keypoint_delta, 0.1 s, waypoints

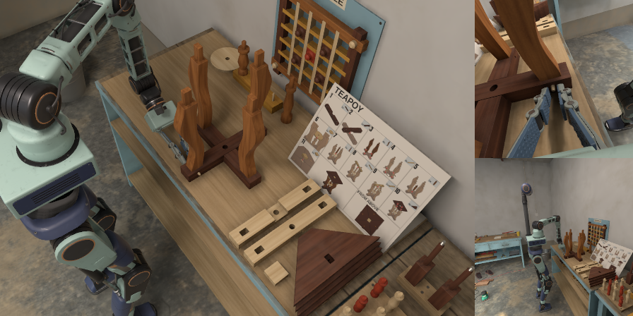R -149 1212 885, 51 54 -68, -79 -2 -61, 17. Base. Camera 1247, 1 81 59, 100 -1 0

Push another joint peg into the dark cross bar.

R495492506502498500502498500 B500500500
